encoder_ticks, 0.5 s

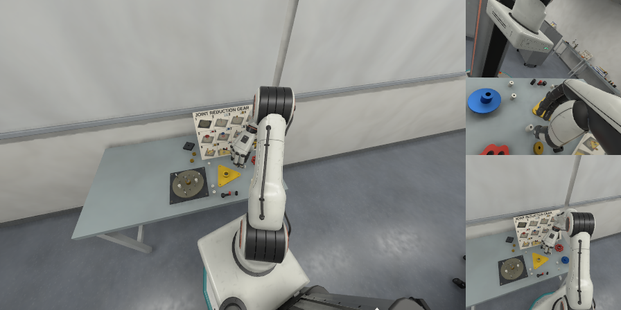R joints 33 42 91 -128 -100 53, 473 -194 60, -3 7 -100, -42 90 7, 21, tips 21 45 177, 34 88 178, 9 88 178, -14 57 93, -30 56 85. Torso joints 542. Camera 9 119 804, 56 -30 -77, -47 -88 0
2425,2531,3088,586,910,2652,21,21,45,177,34,88,178,9,88,178,-14,57,93,-30,56,85,542

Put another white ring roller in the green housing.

2432,2538,3072,579,907,2657,21,21,45,177,33,88,178,9,88,178,-14,57,93,-30,56,85,542
